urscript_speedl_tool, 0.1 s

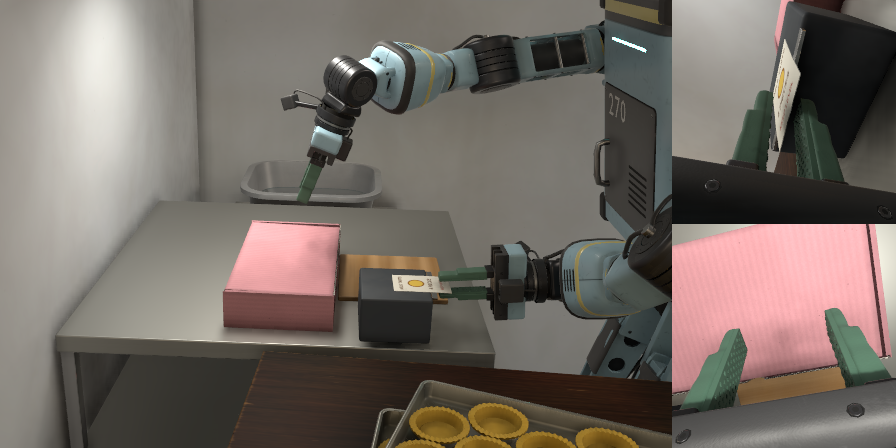R -42 414 1289, -35 94 2, 3 -1 100, 59. L 190 504 1095, -100 8 2, 8 100 -2, 18. Base. Camera 580, 1 35 94, 100 -3 0

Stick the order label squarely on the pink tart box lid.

speedl(in_tool([0.000, 0.000, 0.000, 0.00, 0.00, 0.00]), a=5) # right
rq_move(117) # right
speedl(in_tool([0.005, -0.006, 0.007, 0.00, 0.00, 0.00]), a=5) # left
rq_move(213) # left
set_base([0.000, 0.000, 0.00])
